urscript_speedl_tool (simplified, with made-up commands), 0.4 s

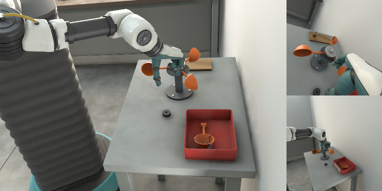R 14 501 775, 0 100 0, 75 0 67, 67, tips 14 6 125, 24 87 126, 6 87 125, -10 40 64, -21 39 59. Base. Camera 635, -8 59 80, 99 13 0

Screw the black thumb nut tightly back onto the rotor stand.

speedl(in_tool([-0.030, -0.070, 0.166, 0.00, -0.01, -0.31]), a=5)
rq_move(78)
set_thumb([0.000, 0.000, 0.000])
set_index([0.000, 0.000, 0.000])
set_middle([0.000, 0.000, 0.000])
set_ring([0.000, 0.000, 0.003])
set_little([0.000, 0.000, 0.000])
set_base([0.000, 0.000, 0.000])
